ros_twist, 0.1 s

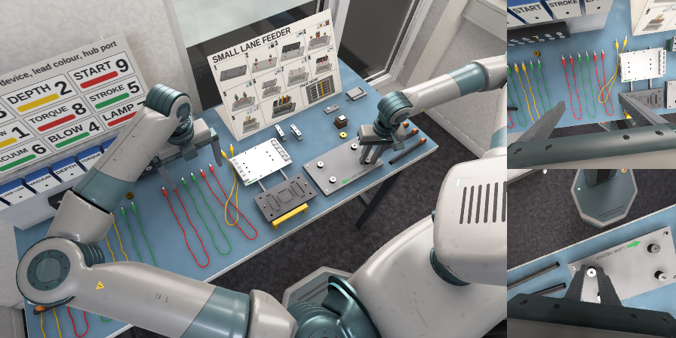R 413 -283 890, 0 0 -100, 50 87 0, 28. L 552 269 1085, 0 0 -100, 0 -100 0, 128. Base. Camera 96 315 1775, 47 -23 -85, -50 -87 -4

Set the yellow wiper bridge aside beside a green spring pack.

right_twist: {linear: {x: -0.001, y: -0.002, z: 0.045}, angular: {x: 0.00, y: 0.00, z: 0.00}}
right_gripper: {position: 0.034}
left_twist: {linear: {x: -0.030, y: 0.032, z: 0.001}, angular: {x: 0.00, y: 0.00, z: 0.00}}
left_gripper: {position: 0.128}
cmd_vel: {linear: {x: 0.000, y: 0.000}, angular: {z: 0.00}}
